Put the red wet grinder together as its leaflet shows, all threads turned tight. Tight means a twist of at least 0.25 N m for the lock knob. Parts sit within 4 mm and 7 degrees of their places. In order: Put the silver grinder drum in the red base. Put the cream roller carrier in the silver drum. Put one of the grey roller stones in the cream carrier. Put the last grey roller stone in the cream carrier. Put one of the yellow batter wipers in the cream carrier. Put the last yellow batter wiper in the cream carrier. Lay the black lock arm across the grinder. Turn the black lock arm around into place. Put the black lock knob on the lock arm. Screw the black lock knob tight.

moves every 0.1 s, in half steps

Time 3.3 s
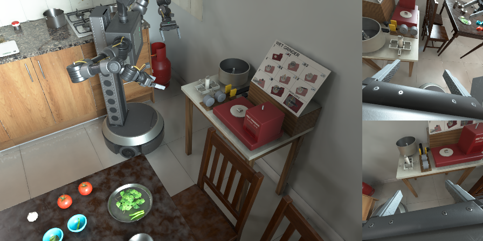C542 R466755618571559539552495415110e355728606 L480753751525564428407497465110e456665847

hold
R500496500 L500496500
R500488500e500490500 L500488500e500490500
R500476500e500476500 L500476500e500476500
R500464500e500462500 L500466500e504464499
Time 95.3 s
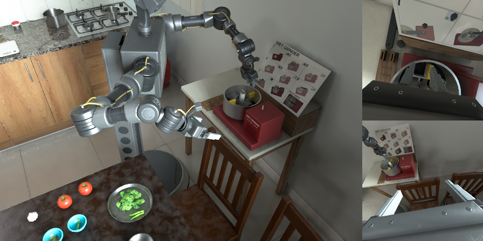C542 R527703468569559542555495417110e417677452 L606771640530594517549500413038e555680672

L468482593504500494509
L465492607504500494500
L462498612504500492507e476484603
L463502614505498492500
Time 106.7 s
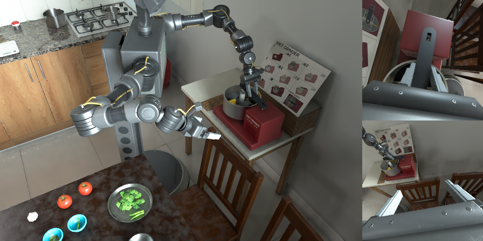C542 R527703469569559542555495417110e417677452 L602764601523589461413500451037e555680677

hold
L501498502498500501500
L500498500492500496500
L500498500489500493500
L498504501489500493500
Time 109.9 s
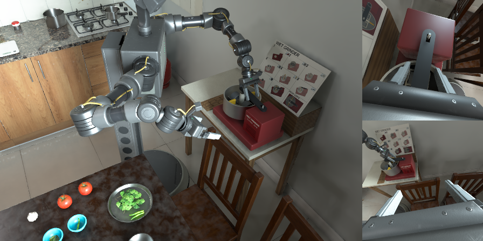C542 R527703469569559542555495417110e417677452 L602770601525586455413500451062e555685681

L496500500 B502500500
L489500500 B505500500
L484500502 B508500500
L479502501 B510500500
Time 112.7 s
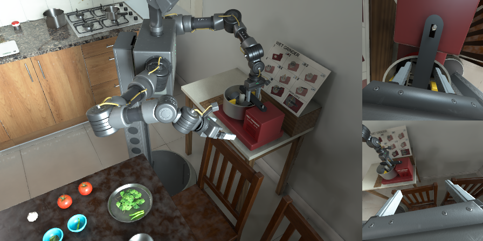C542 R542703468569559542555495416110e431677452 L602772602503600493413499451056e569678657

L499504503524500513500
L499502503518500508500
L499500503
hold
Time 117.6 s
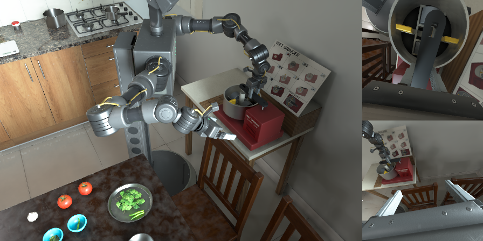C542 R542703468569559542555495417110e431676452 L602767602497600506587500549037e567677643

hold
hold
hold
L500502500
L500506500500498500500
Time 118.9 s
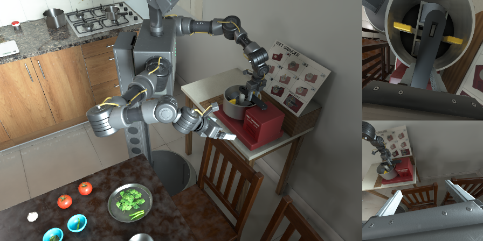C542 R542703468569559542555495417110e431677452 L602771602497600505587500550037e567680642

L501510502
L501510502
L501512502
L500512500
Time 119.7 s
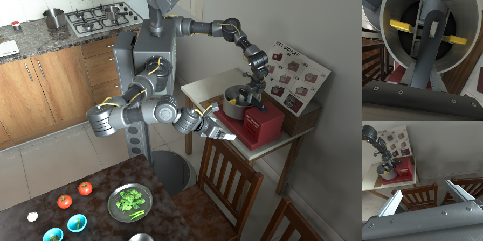C542 R542703468569559542555495417110e431677452 L602775602497600505587500550037e567684642

hold
hold
L500500500
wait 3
L501500502500500500515
hold
hold
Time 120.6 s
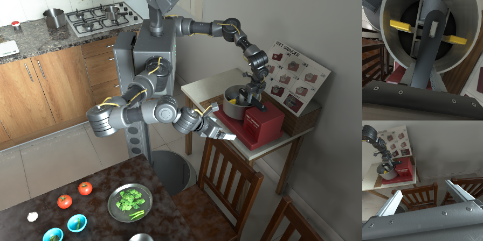C542 R542703468569559542555495417110e431677452 L602775602497600505587500549038e567684642

hold
L500500500
hold
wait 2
L500494500
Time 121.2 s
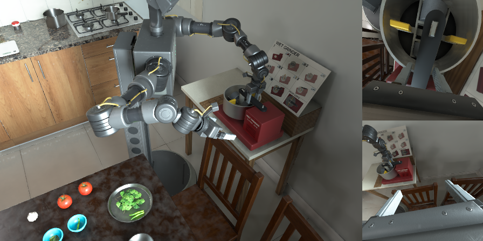C542 R542703468569559542555495417110e431677452 L602775602497600506587500550052e567684642

L498486501
L497472503500502500500
L497464510502506499500
L496458523502516499500
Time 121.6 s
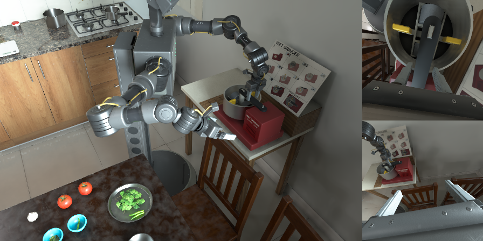C542 R542703468569559542555495417110e431677452 L601770603497600506588500547052e567680643

L494456536504528500503
L490458555506544500500
L487462569508558499500
L482470585509570501500
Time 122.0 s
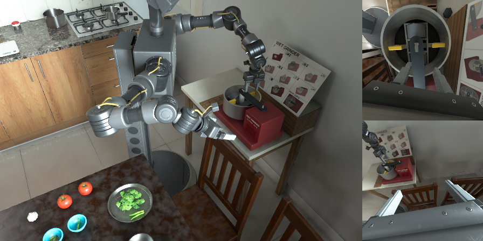C542 R542703468569559542555495417110e431677452 L600763612500599510597498523055e568671652

L480476597511580500505e494442577
L479484606513586500500e491444580
L481488609512588498500e487448586
L483492611513588495500
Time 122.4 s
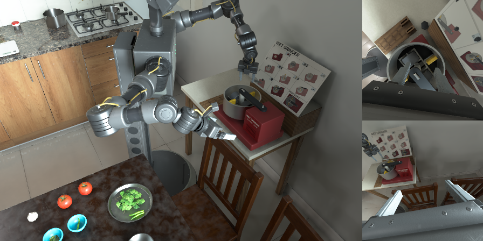C542 R542703468569559542555495417110e431677452 L596759634510598516592497460060e566661668

L485498610512586493500
L486502614512586491500e479492623
L487508616509586490500e474520650
L490514617508588486500e463538665
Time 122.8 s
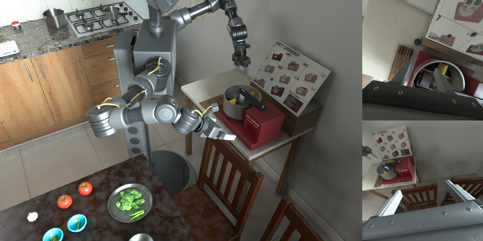C542 R542703468569559542555495417110e431677452 L593760655525596513555497417060e562658691

L493518613507588485500e446554673
L496524606506586483500e430560669
L500532592505584483500
L509542571502584482500e411584639
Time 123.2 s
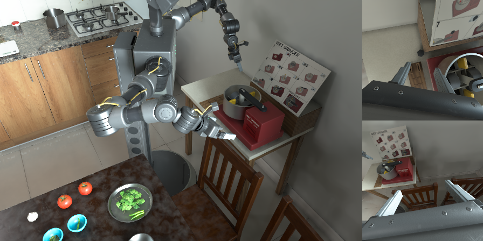C542 R542703468569559542555495417110e431677452 L593765675538592498501497400060e549669723

L514552555500584483500e408590621
L523562539496582484500e424586588
L530570525494582485500
L536576510493578486500
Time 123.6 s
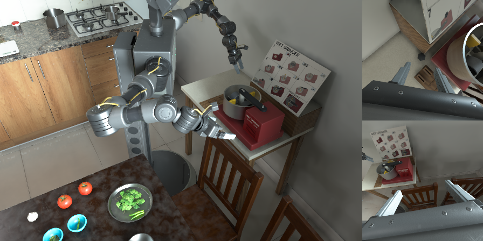C542 R541703468569559542555495417110e431677452 L597777682540588474448498414060e535685741

L534584500493572488500
L533588490494560489500
L529592485495550491500
L525590482495538493500
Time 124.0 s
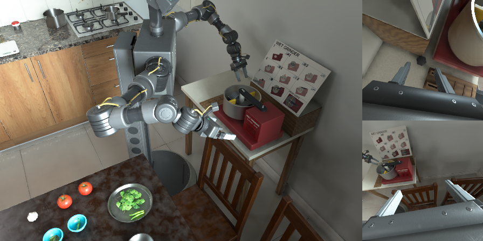C542 R542703468569559542555495417110e431677452 L602792681533585459422500437060e538696739

L520582480497526497500
L516570479497514499500
L510556481e524536468
L506540487e517524477
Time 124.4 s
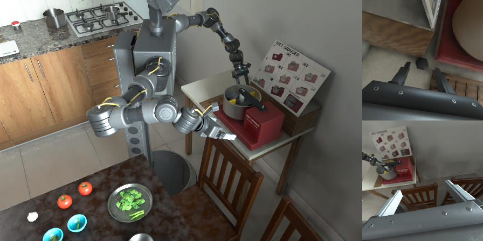C542 R542703468569559542555495417110e431677452 L606806678529584454415500447060e544705732

L504526492
L501512497
hold
hold
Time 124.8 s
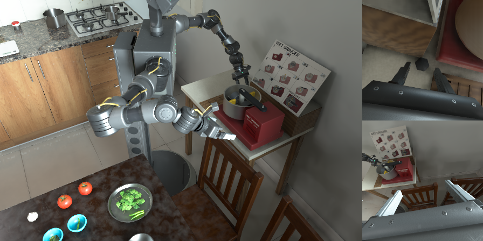C542 R542703468569559542555495417110e431677452 L606810677529584454415500447060e545707730

L501508497
L504520492
L508536486
L513544483500502500497
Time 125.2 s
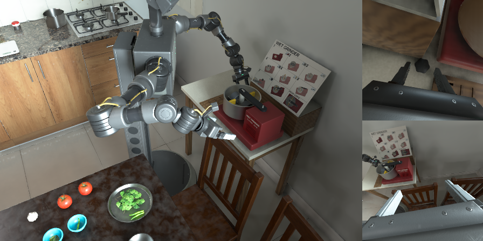C542 R542703468569559542555495416110e431677452 L607814675529584454415500447060e546710728

L513546483
L511542483
L507530491
L502518495
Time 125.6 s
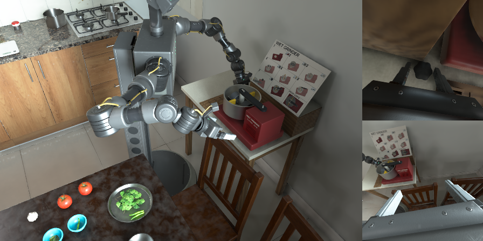C542 R542703468569559542555495416110e431677452 L609821673528584453415499448057e549716722

L501506497
hold
hold
L500500500500498500460
L500500500500500500460
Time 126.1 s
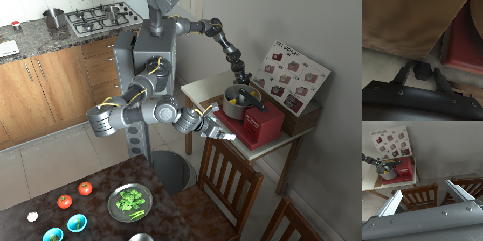C542 R542703468569559542555495417110e431677452 L609822673528584453415500447057e549717722

L500500500500500500460
L500500500500500500460
L500500500500500500490
L500500500500500500490
L501500502500500500490
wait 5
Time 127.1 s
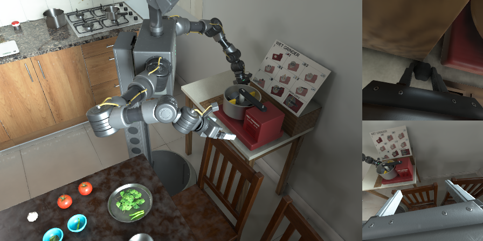C542 R542703468569559542555495417110e431677452 L609822673528584453415500447040e549717721

R504500505 L498492501
R510502511498498501497 L499484503
R518506519494496502500 L495468504
R525508527492496503494 L494454507
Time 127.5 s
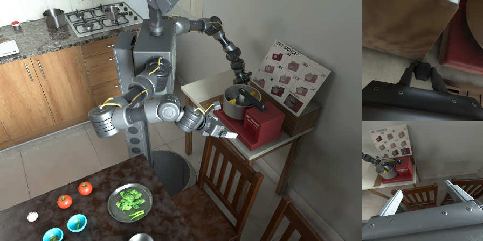C542 R543704470568560542556494417107e433677451 L609819673529584454415500447040e548715723

R533510537491496503500 L489434510
R539510543489494504497 L486418514
R544514550487492505500 L481400513
R547514553487492505496 L480392509e472426545
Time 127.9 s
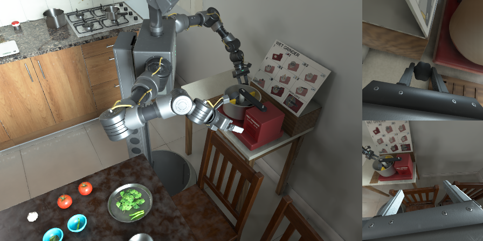C542 R552706479565565540560489421097e444677447 L606802676529584454415500447040e544704731

R550514554487492505500 L480384503498498501500e472422540
R552514553487492505497 L479384495
R552516553487492505500 L479388484501496502500
R550514556486492503496 L481390473501496502500
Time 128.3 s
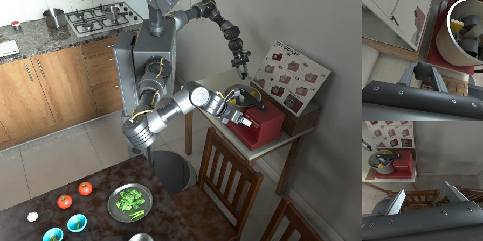C542 R562709489560571537564484425090e464682443 L602780674530584454416500445040e538690738

R550514554486492503500 L483400455501494502500
R552514553485492506497e640542510 L489412440500494500500
R552516553485492506500 L493430422500492500500
R553514557485492506496e613492524 L497442410498492501500e537462461
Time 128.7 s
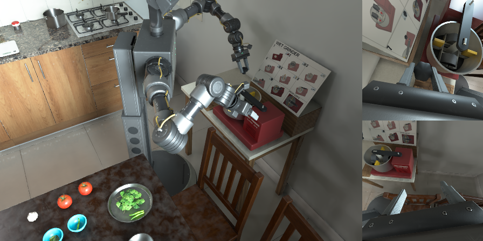C542 R570712499557575534568480430087e490690444 L600765664532584455419500442040e539681737

R552516560485492506500e595470527 L500456396499492503500
R550512561485492506497e588458530 L504466388500494500500
R548514561485492506500e588460536 L506474383500494500500
R549516563483492506497e591458543 L510480383500492500500
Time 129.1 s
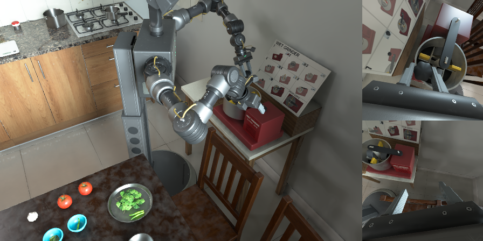C542 R581715512551581528574475437077e508684450 L600757640534584457422499438040e550675724

R550514567483490506500e591456552 L518482381500492500500
R551514569483490506497e586454556 L520486382499492498500
R551514569482490504500e580450560 L522490381499492498500
R548514568482490504497e573444565 L525492382500490500500
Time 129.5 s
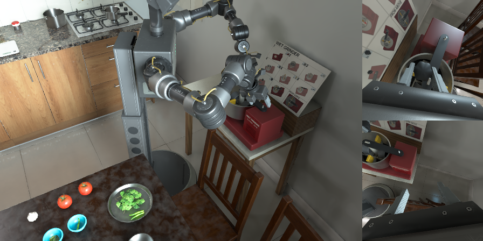C542 R591718525546586522579471445071e525675461 L605755618536584459426499433040e561672704

R548512568482490504500e569442571 L527494381500490500500
R550512567483490506496e565438578 L529496381499490498500
R550514567485490506500e561440584 L530502389499490498500
R550514567485490506500e553440587 L529506398500492500500
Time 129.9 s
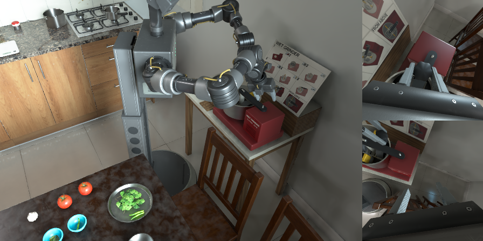C542 R601721538541590515583469454067e538663476 L610755595539584461430499428040e568673680

R548512566484490504500e548444591 L524512414500494500500
R544510561484492504496e542450591 L519516429499496498500
R536508551489494504500e533464579 L516518451499496498500
R528506541491494503500e523472564 L512518468
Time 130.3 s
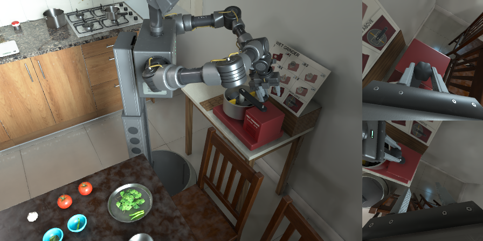C542 R609723549538592509587468461063e546653493 L614758582540584463432499426040e570676664

R521504528492496503500 L506516483
R514502520494496500500 L501512491
R506502511
L500502500
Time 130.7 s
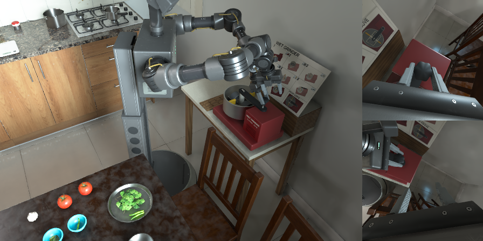C542 R612724552537593506588467465063e549651500 L615760580540584463432499426040e570678661

R500500500
hold
hold
L500502500
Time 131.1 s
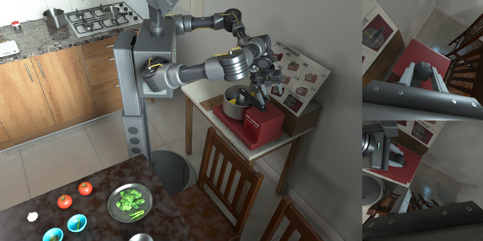C542 R612724552537593506588467465063e549651500 L615760580540584463432499426040e570678661

L500504500
L500508500
L500508500500498500500
L500510500
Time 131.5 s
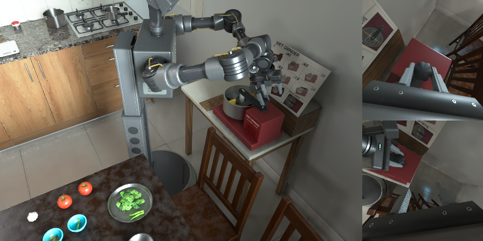C542 R612724552537593506588467465063e549651500 L615762580540584463433499426040e570679661

L498510501
L498510501
L498510501
L500510500
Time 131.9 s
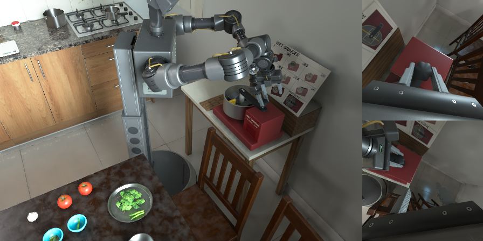C542 R612724552537593506588467465063e549651500 L615764580540584463433499426040e570681661

L500510500
L500508500
hold
hold
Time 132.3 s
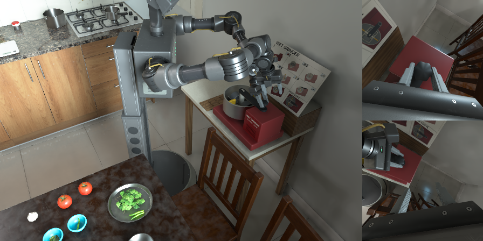C542 R612724552537593506588467465063e549651500 L615765580540584463433499426040e570682660

L500500500500500500516
hold
hold
hold
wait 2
